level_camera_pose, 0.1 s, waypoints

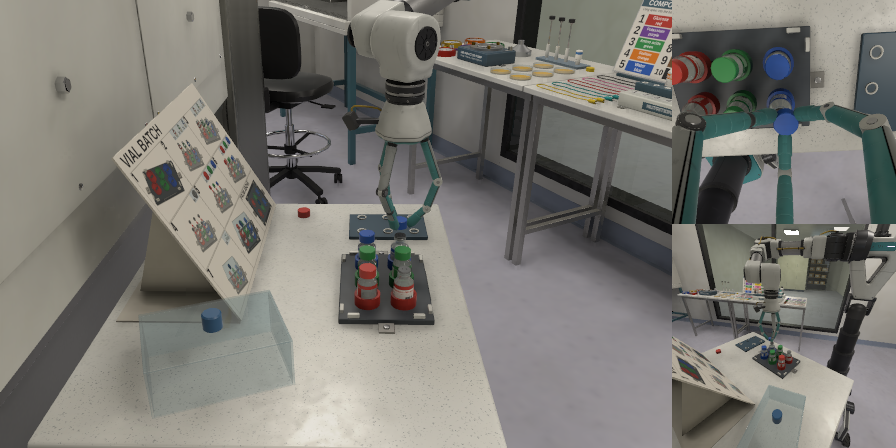R 100 439 893, 0 100 1, 57 0 82, 19, tips 0 -14 198, 15 9 199, -14 9 199. Base. Camera 536, -1 45 90, 100 1 0
R525610473500600501557500582019t500500500i500500500m500500500 B500500500

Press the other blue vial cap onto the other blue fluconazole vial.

R526610472500600499557501582006t500516494i479488491m520488491
